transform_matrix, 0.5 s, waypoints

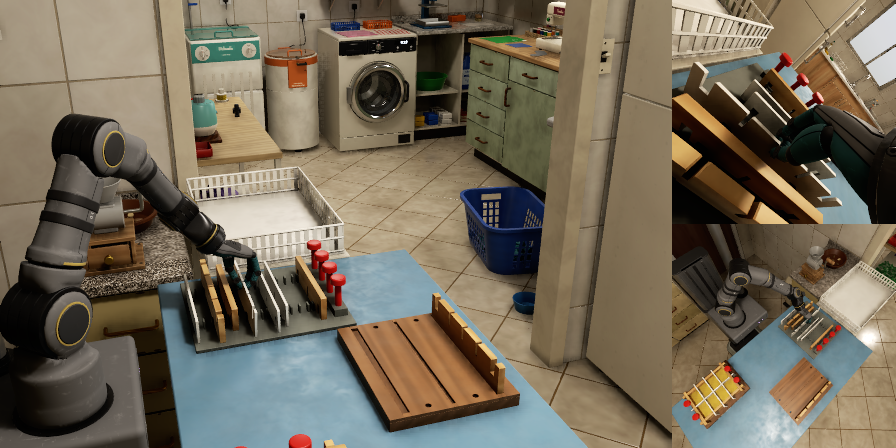R 402 316 59, 5 0 -100, 100 -1 5, 1, tips 13 33 105, 20 47 105, 5 47 105. Base. Camera 190 -1015 752, 28 88 -39, 95 -31 -2
matrix: 0.009 0.999 0.050 0.402 1.000 -0.009 0.002 0.316 0.003 0.050 -0.999 0.059; gripper: 0.001; thumb: 0.013 0.033 0.105; index: 0.020 0.047 0.105; middle: 0.005 0.047 0.105
base: 0.000 0.000 0.000

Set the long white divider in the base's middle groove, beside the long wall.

matrix: 0.009 0.999 0.051 0.411 1.000 -0.009 0.003 0.308 0.003 0.051 -0.999 0.132; gripper: 0.000; thumb: 0.013 0.038 0.103; index: 0.020 0.045 0.105; middle: 0.005 0.046 0.105
